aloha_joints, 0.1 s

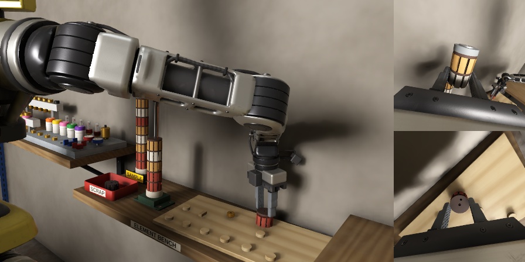R joints 71 54 -94 71 -99 65 -124, 502 -398 58, 7 -5 -100, -58 -81 0, 43. L joints 19 25 5 123 68 -55 -20, 508 173 401, 75 -66 0, -66 -75 0, 44. Torso joints 406. Base. Camera -305 -626 442, 85 48 -21, 50 -87 3
[0.333, 0.434, 0.081, 2.141, 1.184, -0.954, -0.354, 0.40, 1.233, 0.948, -1.640, 1.246, -1.730, 1.131, -2.171, 0.39, 0.406, 0.000, 0.000, 0.000]

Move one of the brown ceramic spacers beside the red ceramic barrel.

[0.333, 0.434, 0.082, 2.142, 1.184, -0.953, -0.354, 0.31, 1.223, 0.941, -1.641, 1.235, -1.731, 1.120, -2.174, 0.56, 0.407, 0.000, 0.000, 0.000]
